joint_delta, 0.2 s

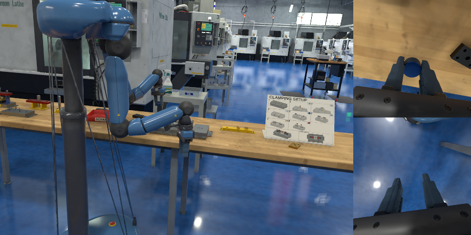R joints 10 -5 119 0 -114 -10, 387 -272 59, 0 0 -100, 0 100 0, 38. L joints 36 18 103 0 -113 24, 460 489 126, 11 9 -99, -86 51 -5, 31. Torso joints 746. Base. Camera -81 -1497 600, 31 91 -27, 95 -31 5

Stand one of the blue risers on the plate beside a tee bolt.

R501500500501500500500 L434499501505498569490 B500500500
